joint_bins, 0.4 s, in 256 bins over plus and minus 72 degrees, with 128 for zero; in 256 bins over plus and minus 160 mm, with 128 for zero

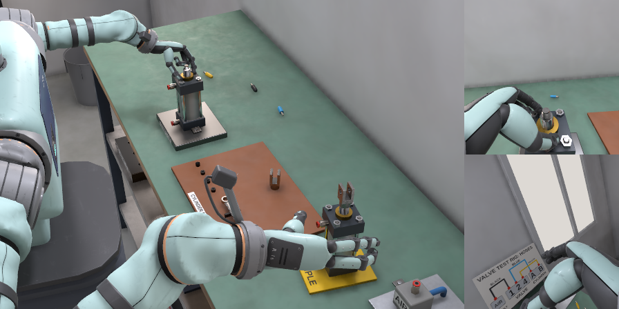R joints -26 77 43 129 70 -52 124, 410 -418 491, 72 57 -39, 63 -77 4, 81, tips 13 -10 103, 18 89 104, 3 90 105. L joints -18 60 12 92 99 -44 31, 385 516 175, 30 -55 -78, -87 -48 0, 21, tips 13 -16 104, 13 -63 106, 6 -38 53. Torso joints 426. Base. Camera 161 -938 1066, 18 76 -62, 97 -25 -3

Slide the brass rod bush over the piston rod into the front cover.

128 128 128 128 128 128 128 255 128 128 128 128 128 128 128 128 128 128 129 129 128 128 128 128 104 127 131 128 128 125 128 128 128 133 128 128 128 128
